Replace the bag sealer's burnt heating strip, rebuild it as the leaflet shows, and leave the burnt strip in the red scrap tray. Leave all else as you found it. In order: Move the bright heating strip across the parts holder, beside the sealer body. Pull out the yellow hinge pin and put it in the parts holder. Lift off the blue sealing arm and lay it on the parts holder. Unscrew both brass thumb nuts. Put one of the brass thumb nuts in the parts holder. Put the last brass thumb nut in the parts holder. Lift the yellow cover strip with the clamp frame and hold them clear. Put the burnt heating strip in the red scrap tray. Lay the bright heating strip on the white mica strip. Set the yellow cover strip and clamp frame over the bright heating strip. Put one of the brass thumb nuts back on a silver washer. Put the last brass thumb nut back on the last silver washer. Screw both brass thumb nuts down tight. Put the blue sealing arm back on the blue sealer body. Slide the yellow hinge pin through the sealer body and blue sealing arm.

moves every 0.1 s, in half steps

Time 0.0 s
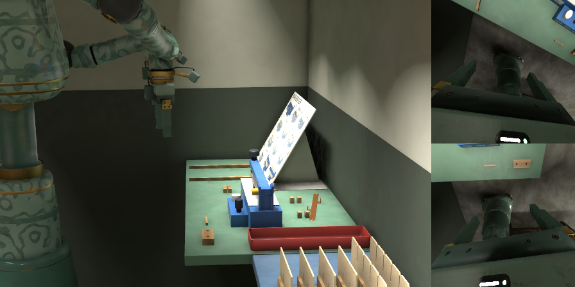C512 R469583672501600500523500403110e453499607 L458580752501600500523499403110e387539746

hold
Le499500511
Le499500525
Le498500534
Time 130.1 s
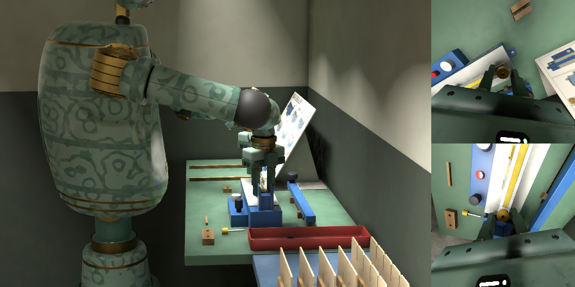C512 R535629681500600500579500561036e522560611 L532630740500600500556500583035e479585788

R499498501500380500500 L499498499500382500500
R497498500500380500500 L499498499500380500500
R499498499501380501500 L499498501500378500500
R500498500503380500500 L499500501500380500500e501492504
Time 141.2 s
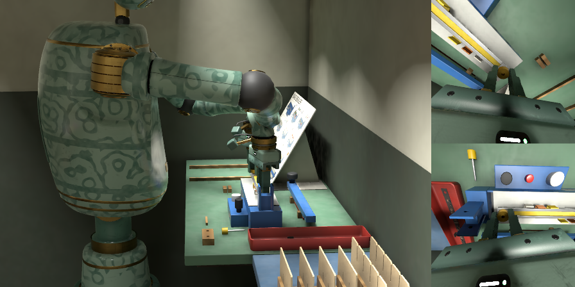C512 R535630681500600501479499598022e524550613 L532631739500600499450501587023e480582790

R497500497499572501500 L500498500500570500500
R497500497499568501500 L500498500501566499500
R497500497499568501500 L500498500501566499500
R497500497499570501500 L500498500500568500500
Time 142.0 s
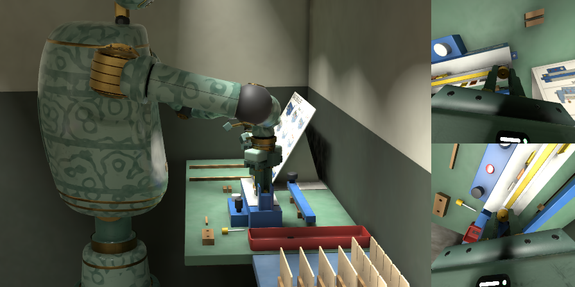C512 R535630681500600500571499570022e523557611 L532631739500600499546501589023e479584788

R499500499500548500500 L500498500500548500500
R499500499500532500500 L500498500500532500500
R499500499500524500500 L500498500500526500500
R499500499500524500500 L500498500500524500500
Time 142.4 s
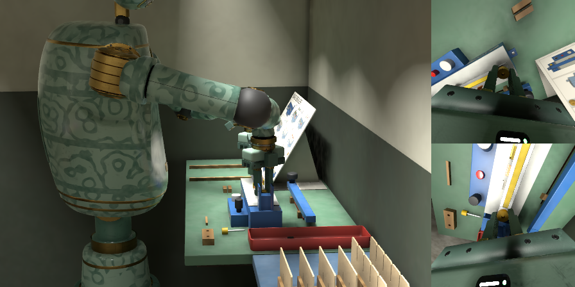C512 R535630681500600501586499551022e522559611 L532631739500600499566501575023e478585788

R500500500500498500500 L500500500500498500500
hold
hold
hold
hold
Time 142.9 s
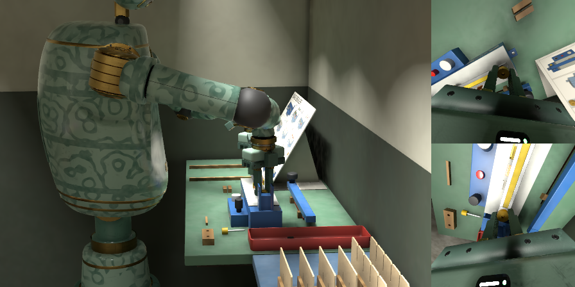C512 R535630681500600500585499553022e522559611 L532631739500600499564501577023e478585788

R500500500500526500500
R500500500500554500500
R500500500500566500500
R500500500500564500500
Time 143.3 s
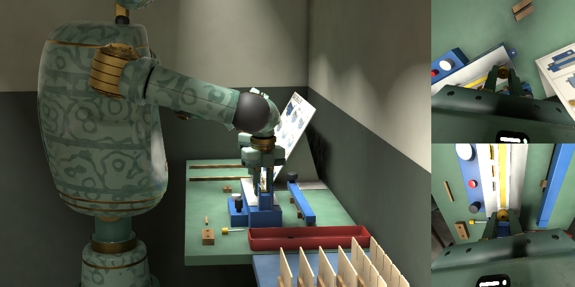C512 R535630681501600500598499519022e522561611 L532631739500600499564501577023e478585788

R500500500500550500500
R500500500500478500500
R500500500500462500500
hold
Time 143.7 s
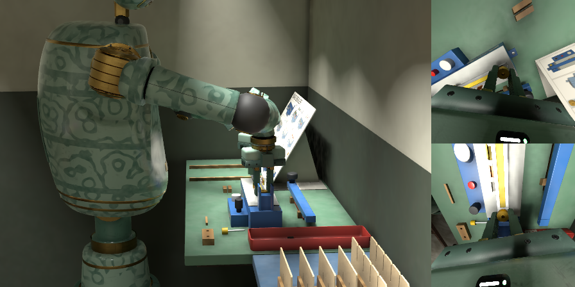C512 R535630681500600500598499521022e522562611 L532631739500600499563501577023e478585788

hold
hold
R500500500500498500511 L500500500500500500510
hold
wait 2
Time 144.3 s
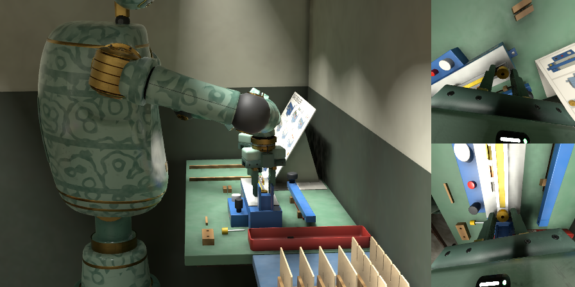C512 R535630681500600500598500522033e522562611 L532631739500600499563501577033e478585788

R497488500 L499488499
R499470501 L499470499
R496460498500482500500 L506458495500482500500
R486468496500448500500 L519460483500448500500
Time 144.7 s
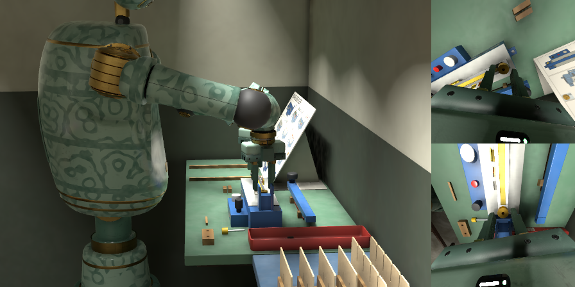C512 R535626681501600500597499524033e522558610 L532627739500600499562501578033e481582789

R478480493500422500500 L531466472500420500500
R475488493500406500500 L537472467500406500500
R472494493500402500500 L539480465500400500500
R472496493499400501500 L542488463500398500500e544486466
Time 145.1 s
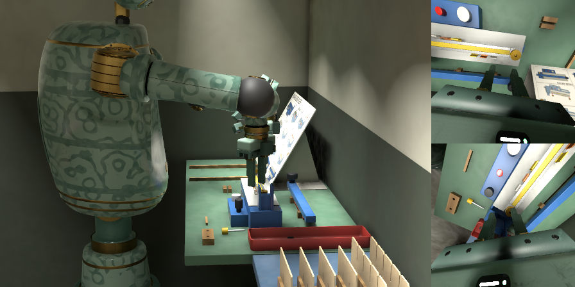C512 R529622679501600500560499580033e524552609 L540620732500600500498500600033e491576785

R472494493500400503500 L545498460500398500506e543492458
R472494493501400501500 L546510456500400500500e541496453
R474494491500398500500 L551520452501398499512
R474494491500400500500 L554526452501398499500
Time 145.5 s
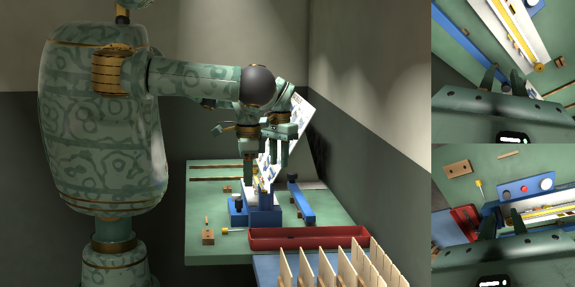C512 R524621678500600500488500599033e525545609 L550622723499600500429499571033e500575774

R472496493500400500500 L552526453500402497513
R474498491501402501500 L549526456500410497500
R475504490501402501503 L540522464500424497500
R477512486500400500500 L527516473500444497500
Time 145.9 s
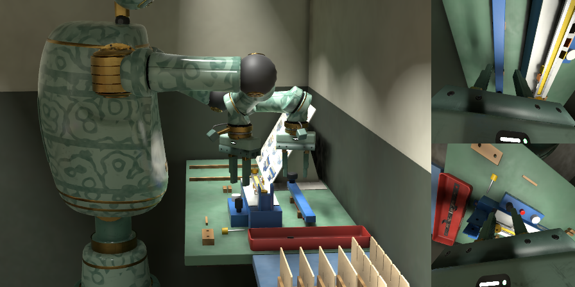C512 R518621676500600500423500564035e525540609 L561627713499600500401499511046e507574761

R480520483500400500504 L516508485499468499500
R481524482500400500500 L507502493499486499500
R481528479500400500503 L501500499
R483530478500400500500
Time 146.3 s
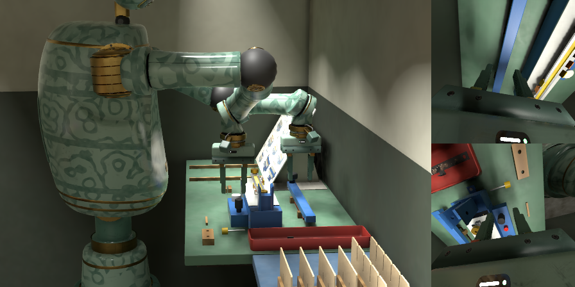C512 R514626672501600500400501495042e525537610 L563629711500600500400500496046e508574758

R483530478501400501503
R483530478501400501500
R484530479500400500500
R484530479500400500500
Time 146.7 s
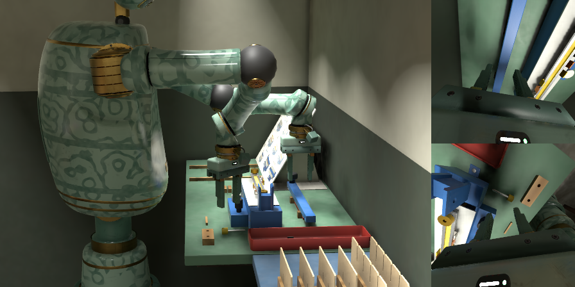C512 R511633667500600500431500427045e525535611 L563629711500600500400500496046e508574759

R483528481500404500500
R483526481500408500500e501500510
R487522482500424500500e500520492
R491516487499446501500e501522486
